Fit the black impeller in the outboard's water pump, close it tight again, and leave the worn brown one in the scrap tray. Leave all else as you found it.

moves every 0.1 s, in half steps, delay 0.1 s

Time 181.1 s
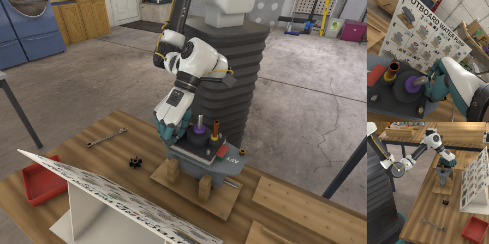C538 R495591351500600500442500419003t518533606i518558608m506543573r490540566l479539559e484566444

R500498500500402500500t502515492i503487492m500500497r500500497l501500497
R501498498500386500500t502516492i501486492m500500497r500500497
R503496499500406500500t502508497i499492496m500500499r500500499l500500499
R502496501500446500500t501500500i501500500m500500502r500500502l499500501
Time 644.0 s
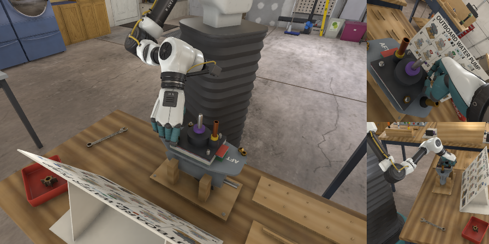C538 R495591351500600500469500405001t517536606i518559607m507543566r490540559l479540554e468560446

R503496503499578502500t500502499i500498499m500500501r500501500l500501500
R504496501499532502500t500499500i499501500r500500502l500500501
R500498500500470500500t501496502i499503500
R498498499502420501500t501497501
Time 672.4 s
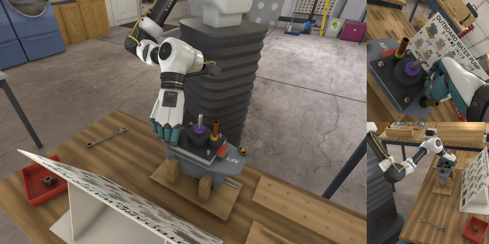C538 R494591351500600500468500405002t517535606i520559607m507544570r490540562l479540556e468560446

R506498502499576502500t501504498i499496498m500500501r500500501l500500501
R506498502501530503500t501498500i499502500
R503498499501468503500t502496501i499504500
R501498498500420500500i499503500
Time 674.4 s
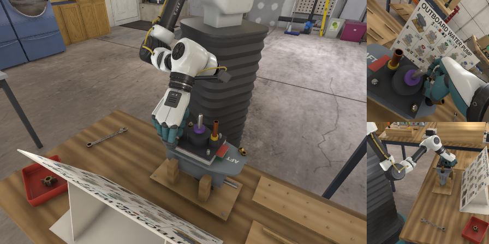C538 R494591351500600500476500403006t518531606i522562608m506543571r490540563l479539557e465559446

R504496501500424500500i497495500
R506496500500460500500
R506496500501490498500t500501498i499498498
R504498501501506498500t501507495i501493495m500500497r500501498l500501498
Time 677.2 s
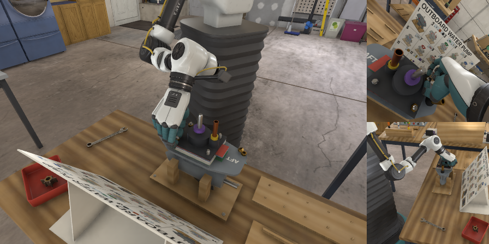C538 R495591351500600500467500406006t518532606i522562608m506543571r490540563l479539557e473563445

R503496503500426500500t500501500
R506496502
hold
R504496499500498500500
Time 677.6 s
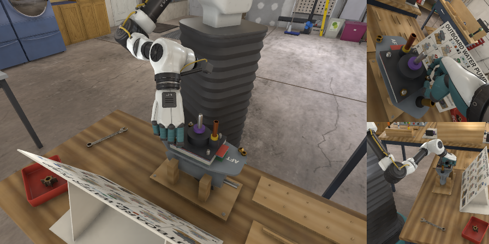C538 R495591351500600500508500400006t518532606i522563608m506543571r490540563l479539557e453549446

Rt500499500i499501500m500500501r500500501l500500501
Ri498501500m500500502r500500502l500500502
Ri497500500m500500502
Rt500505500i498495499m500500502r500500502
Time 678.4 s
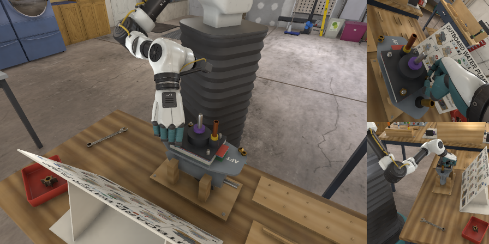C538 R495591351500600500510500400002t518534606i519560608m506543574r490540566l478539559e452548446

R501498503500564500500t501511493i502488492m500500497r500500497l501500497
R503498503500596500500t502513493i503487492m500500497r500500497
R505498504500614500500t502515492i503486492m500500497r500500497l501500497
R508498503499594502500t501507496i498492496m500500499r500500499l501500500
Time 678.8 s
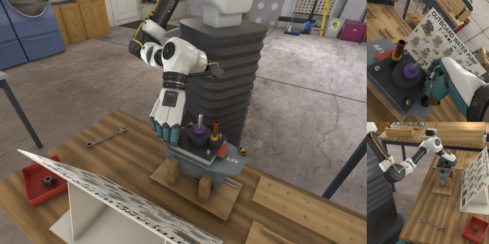C538 R494591351501600500459500409000t515536605i524558607m507543570r490540563l479539556e471562446

R506498502501558503500t502499501i495501500m500500502r500500502l500500502
R502498501501498503500t502497500i499503499r500500502l500500502
R498498499500442500500t502496501i500503500
R498498499500402500500
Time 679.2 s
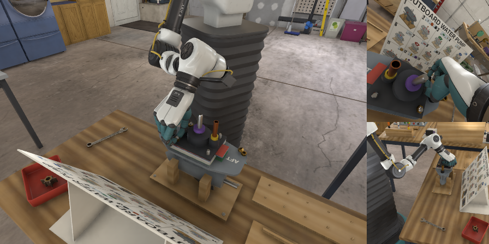C538 R495591351500600500451500413005t517533606i518561607m507543572r490540564l479539558e476564445

R500496500500386500500
R504494501500404500500i500496501m500500502r500500502l500500502
R504496501499444497500
R506496500499478497500i500498500
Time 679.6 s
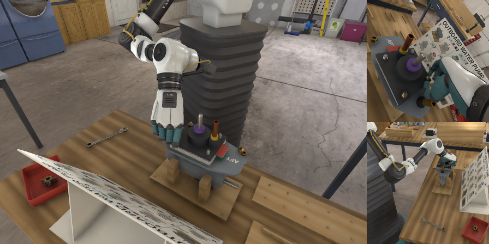C538 R494591351499600500505500400006t518531606i518561608m507543573r490540565l479539559e456552446

Rt500504499i501497498m499500500r500501500
R506498502500522500500t501509496i502493495m500500497r500500497l500500498
R501498503500562500500t501514493i502488492
R501498504500598500500t501513493i502487492m500500497r500500497l501500497
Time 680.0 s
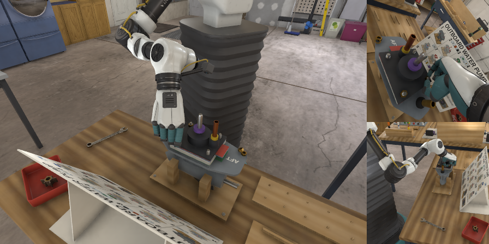C538 R495591351500600500495500400001t518535605i518559607m506543572r490540564l478539558e457553446

R502496505500614500500t501513494i503486492m500500497r500500497
R503496503501596503500t500507497i501493496m500500499r500500499l500500499
R504498501501556503500t500499500i500500499m500500502r500500502l499500501
R502498501499500502500t500497500i500502499m500500502r500500502
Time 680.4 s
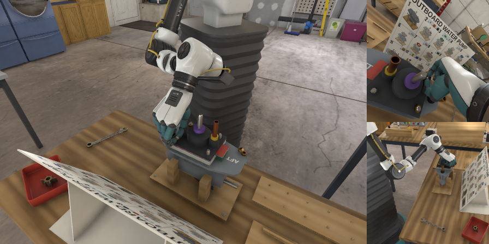C538 R495591352500600500439500420001t518535605i518560608m506543570r490540563l478539556e481566444

R498498499500442500500t501496501
R496498499500402500500
R498496499500386500500t500499499
R504494501498406499500t499502500i500496501m500500503r500500502l501500502
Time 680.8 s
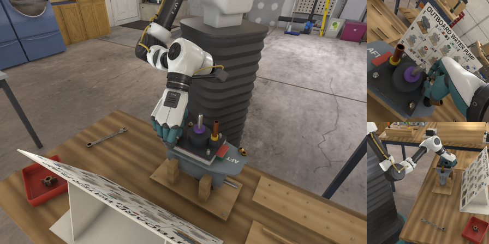C538 R494591351499600500485500401006t519532606i518561607m506543571r490540564l478540557e462556446

R506494502499444497500t499500501
R506496500501478498500t499499501i500498501
Rt500504498i501496497m500500499
R506498502500522500500t501511495i502491494m500500497r500500497l500500497
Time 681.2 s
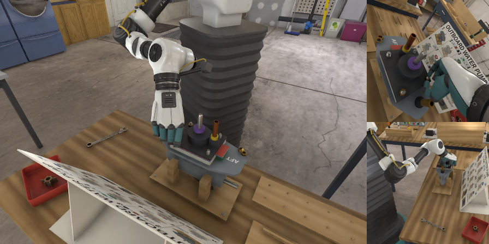C538 R495591351500600500510500400004t518533606i518560608m506543574r490540566l479539559e452548446

R501498503500562500500t502515493i503487492m500500497
R501498504500598500500m500500497r500500497
R503498503500614500500t502514493i502486492m500500497r500500497l501501498
R505498504499596502500t501507497i498492496m500500499r500500499l500500499
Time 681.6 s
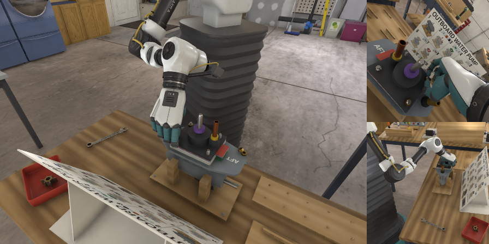C538 R494591351501600500460500408002t517535606i520559608m507543570r490540562l479540556e471562446

R504498501499558502500t501500500i499500500m500500502r500500501l500500501
R502500501499500502500t501497500i500502500
R500500500500442500500t501496501i500503500
R498498499502404501500i501502500
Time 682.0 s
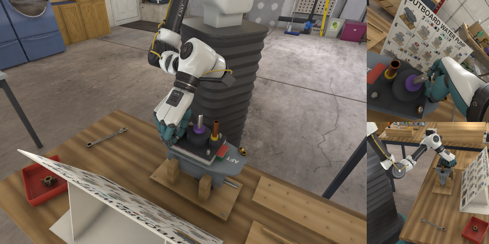C538 R495591351500600500451500413005t517532606i518561607m507543571r490540563l479540557e476564445

R500496500500386500500t500499500
R502496501500406500500t500505500i500496501m500500503r500500503l500499503
R504496501498444499500
R506496500501478498500i499495500
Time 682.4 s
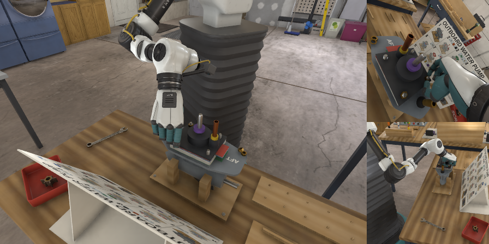C538 R494591351499600500508500400002t517534607i519560608m507543574r490540565l478539559e453549446

R506498502501496498500t500498499i499499499
R504498501500524500500t501503497i501494496m500500499r500501499l501500499
R501498503500564500500t502510494i503489493m500500497r500500497l501500497
R503498503500598500500t502514493i503485491
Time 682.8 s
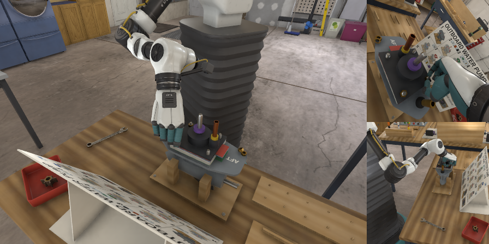C538 R494591351500600500494500400001t518535605i519559608m507543573r491540564l479539558e458553446

R502498505500614500500m500500497r500500497l501500497
R505498504499596502500t500507497i500492496m500500499r500501500l501500500
R506498502499558502500t499500500i499500500m500500502r500500502l500500502
R504498501499498502500t500497501i500502500r500500502l500500502
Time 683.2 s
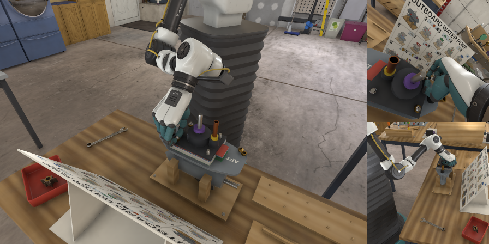C538 R495591351500600500440500420001t517535606i519559608m507543571r491540563l479539557e481566444

R500498500500442500500t501496500i500503499
R498498499502404501500
R498496499500388500500i500502500
R502494501500408500500i500502501
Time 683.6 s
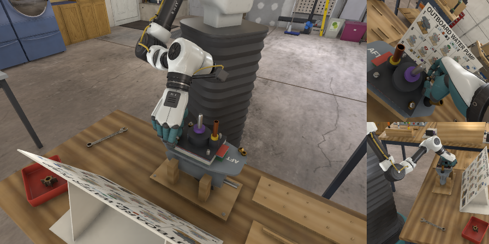C538 R494591351499600500484500401006t518532606i519562607m507543573r491540564l479539558e462556446

R504494501498446499500i500502501
hold
Ri499501500r500500501l500500501
Rt500499501m500500501
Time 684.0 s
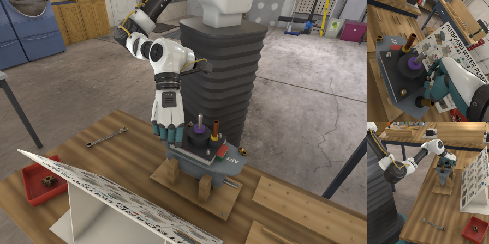C538 R495591351500600499508499400007t518531605i519564608m507543573r491540564l479539558e453549446

R502498501r499500501
Rr499500501
R502498501500498500500t500505500i500495500l500500501
R502500501500496500500
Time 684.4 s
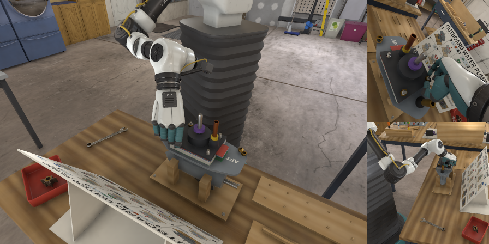C538 R495591351500600499508499400006t518532606i518563608m507543574r490540566l479539559e453548446

Ri500495500
R502500501502500501500t500498500i500499499
R502500501502524501500t500505497i501492496m500500499r500500499l500500498
R501500503500562500500t502513492i503486491m500500497r500500497
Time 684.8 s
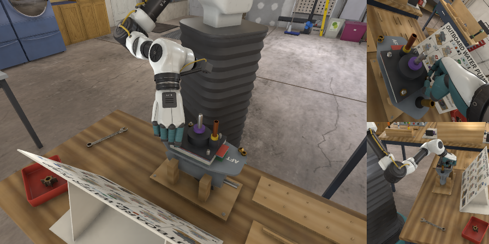C538 R495591351500600500506500400002t518534606i518560607m507543574r490540566l479539559e454550446

R503498503500596500500t502518489i504482489l501500497
R502498505500614500500m500500497r500500497l501501497
R505498504499596502500t501510495i501491495m500500499r500500499l500500499
R503498503499558502500t501500500i500501500m500500502r500500502l500500502
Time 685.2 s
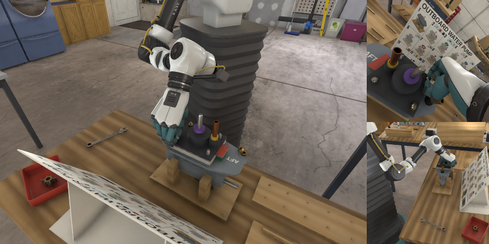C538 R495591352500600500445500416001t515535606i518558607m507543570r490540562l479539556e478565445

R502498501501498503500t502496501i500503500m500500502r500500502l500500502
R501498498502442501500t502496500i500503500
R499498497500402500500
R500498500500388500500
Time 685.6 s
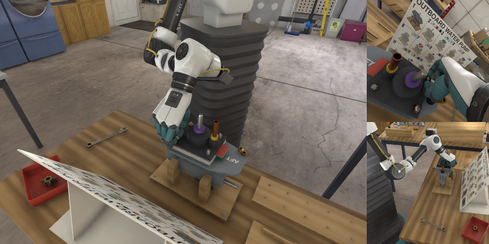C538 R495591351499600500467500406006t518531606i518561607m507543572r490540564l478539558e469561446

R501496503500406500500t500500501i500496501m499500502r500500502l500500502
R506496502501442498500i500496501
Ri500501500
Rt501508497i501495497m500501499r500500499l501500499
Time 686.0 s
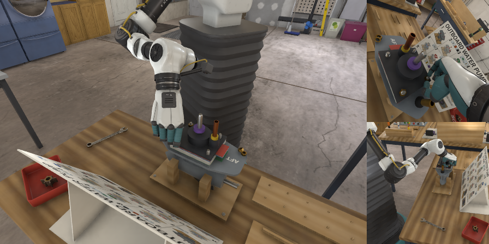C538 R494591351500600500509500400005t517531607i518560608m506543573r490540566l478539560e453549446

R503498503500522500500t502515492i503488492m500500497r500500497l501500497
R501498503500562500500t502519489i503483490
R501498503498598499500m500500497r500500497l501500497
R503498503499616502500t501518490i501482489m501500497r500500497
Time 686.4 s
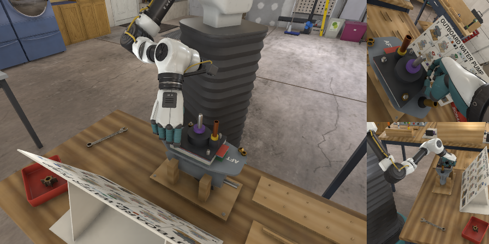C538 R494591351501600500478500403001t519536605i520559607m506543570r490540563l479539557e464558446

R503498503499596502500t501509496i501490495m500500499r500500499l500500499
R504498501501556503500t500500499i501499499m500500502r500500502l500500501
R502500501500498500500t501497500i501502499r500500502
R501500498500442500500t501497501
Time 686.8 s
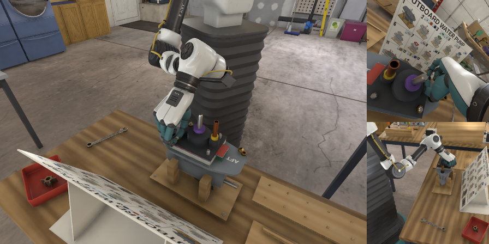C538 R495591351500600500441500419002t518535605i521560607m506543571r490540563l479539557e481566444

R498498499500404500500
R500496500500388500500
R502496501500406500500t499500500i498497501m500500503r500501503l500500503
R502496501500444500500t498500500
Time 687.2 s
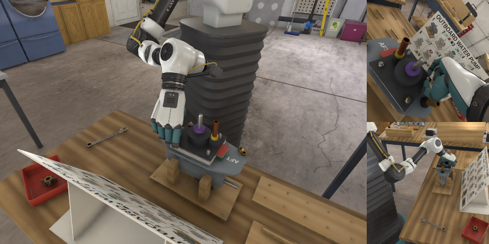C538 R494591351499600500500500400004t519533606i520561607m506543572r490540564l479539558e456552446

R504498499501478498500t499503499i498498499l500500502
R506498502501496498500t501511495i501492495m500500498r500500498l500500498
R503498503500522500500t502518490i503486490m500500497r500500497
R501498503498562499500t503519489i504484490m500500497r500500497l501500497
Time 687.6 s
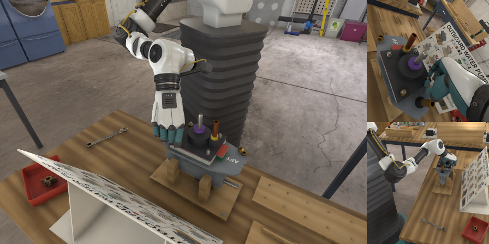C538 R495591351500600500506500400002t518535606i518560607m506543572r490540564l478539558e453549446

R501498503500598500500t503520488i504483489m500500497r500500497l501501497
R503498503500616500500m500500497r500500497
R506498502501596503500t502510495i502491496m500500499r500500499l500500499
R506498500499556502500t501499500i500501500m500500502r500500502l500499502
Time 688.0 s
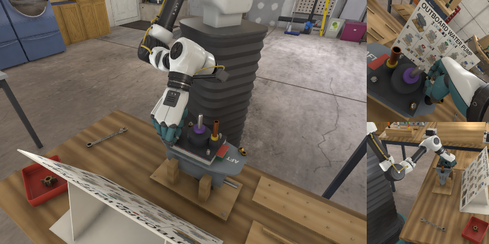C538 R494591352501600500451500413000t516536606i518559607m506543569r490540561l479540555e472562446

R503498499499498502500t501497501i499503500r500500502
R501498498500442500500t501496501i499503500
R499498497500404500500
R500498500500388500500
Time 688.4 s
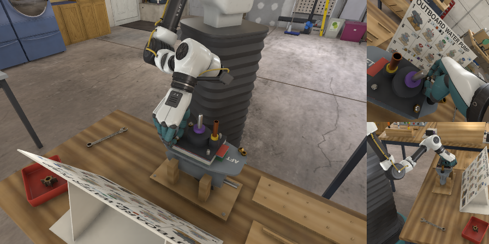C538 R495591351500600500467500406005t517532606i518562607m506543571r490540563l479539557e469561446

R502496501500406500500t501500500i500496501m500500503r500500503l500500503
R504496501500442500500
R504498499501476498500i500496501l500500502
R506498502501496498500t500507497i501495497m500501500r499500500l500500499
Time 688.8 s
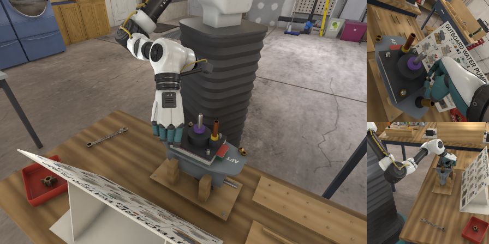C538 R494591351500600500510500400004t518532606i518560608m506543573r490540566l479539560e453548446

R503500503500524500500t501515492i502488492m500500497r500500497l501500497
R503498503500562500500t502520489i504483488r500500497
R501498503500598500500m500500497r500500497l501501497
R501498503500614500500t503519489i504481488m500500497r500500497
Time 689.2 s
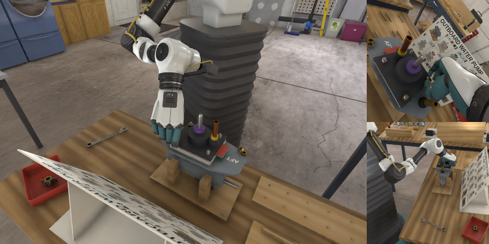C538 R495591351501600500478500403002t517535606i518560608m506543570r490540563l479539557e464558446

R503500503499596502500t502510495i502490495m500500499r500500499l500500499
R504500501499558502500t501500499i499500500m500500502r500500502l500499501
R502500501501500503500t502497500i499503500m500500502r500500502
R501500498502442501500t502496501
